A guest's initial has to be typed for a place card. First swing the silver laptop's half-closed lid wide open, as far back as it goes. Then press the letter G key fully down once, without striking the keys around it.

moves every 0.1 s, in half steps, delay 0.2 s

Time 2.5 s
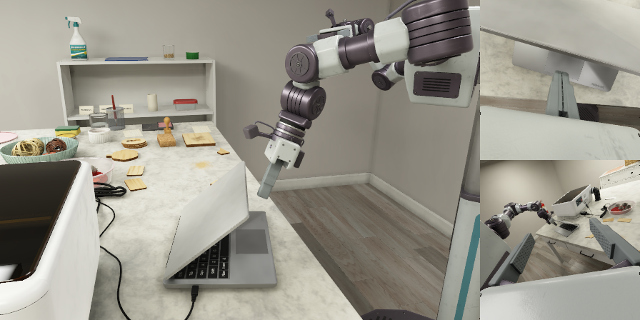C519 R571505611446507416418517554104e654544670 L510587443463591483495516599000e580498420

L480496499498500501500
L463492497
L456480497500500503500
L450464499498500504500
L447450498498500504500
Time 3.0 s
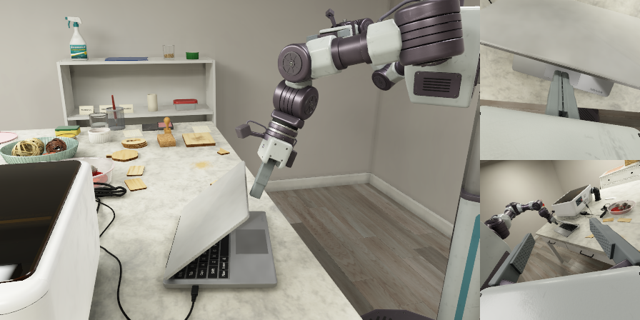C519 R571505611446507416418517554104e653544670 L505587442463591483495517598000e577499421

L436444499498500504500
L423444498498500504500
L410446500499500506500
L404454499499500506500
L400464500496500505500
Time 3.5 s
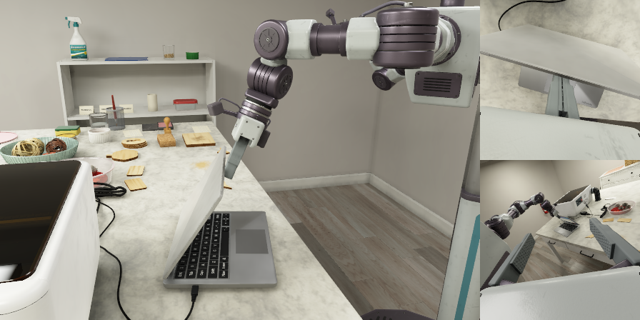C519 R571505611446507416418517554104e653544670 L489574442460590481495518598000e569502425

L397474500496500505500
L395486501497500507500
L394498499497500507500
L397510500496500508500
L402520501
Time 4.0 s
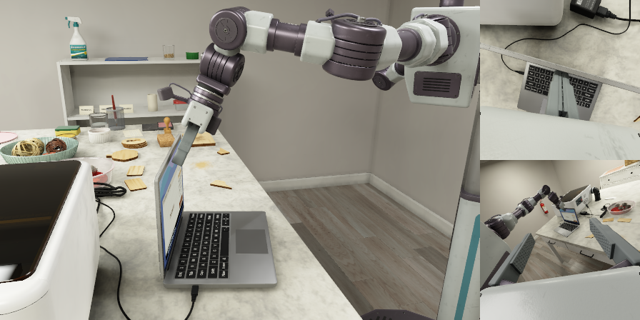C519 R571505611446507416418517554104e654544670 L463569441457588481494519598000e552507438

L411526499496500505500
L431526500496500505500
L449520497496500508500
L460506496496500508500
L478506496
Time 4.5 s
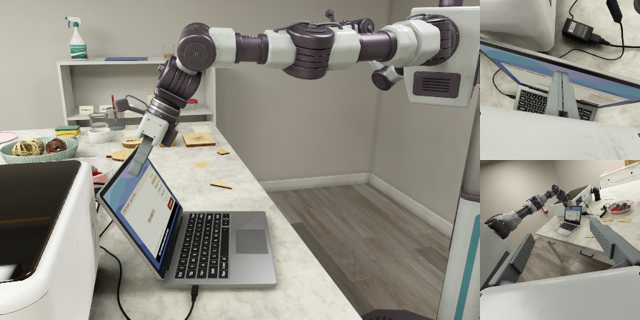C519 R571505611446507416418517554104e654544670 L441575442455587479494520598000e535509461

L484514502
Re496502501 L487520502499500498500
L492518503
L497502502504498502500e503504490
L517496503508492504500
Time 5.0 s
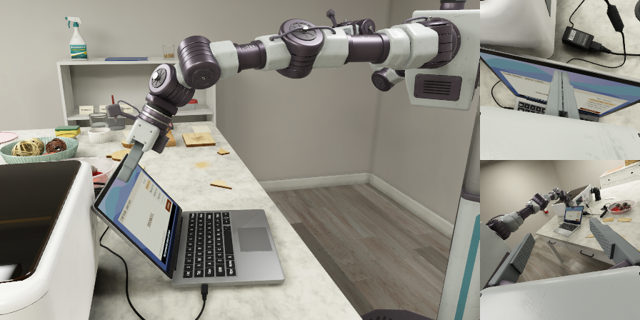C519 R572505611446507416418517554104e653545670 L436577440453585478493522597000e530509473

L535494505511486502500
L561500503516478498500
L576498500521472502500
L584500497524468503500
L584504497526468501500
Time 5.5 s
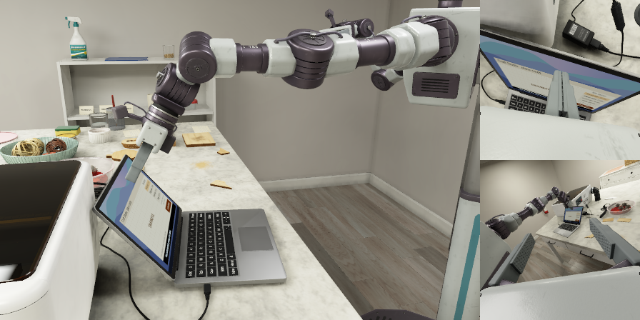C519 R571505611446507416418517554104e654544670 L442578442455587480482513597000e535513461

L582514501527466503500
L579522501527466503500
L577532502526468502500
L576538500526468502500
L576546500526466502500
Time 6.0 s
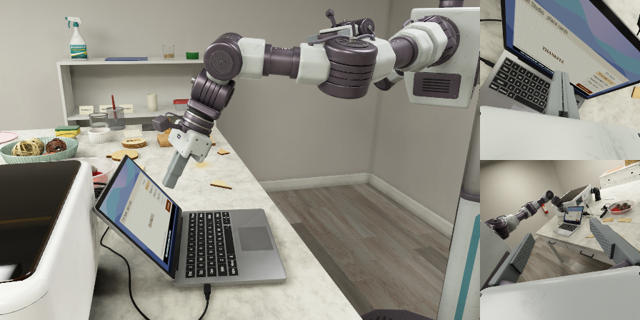C519 R571505611446507416418517554104e654544670 L462581441457589486454492589000e550515440

L579554501526466502500
L570552502524472503500
L558548503520476503500
L538532502513484501500
hold
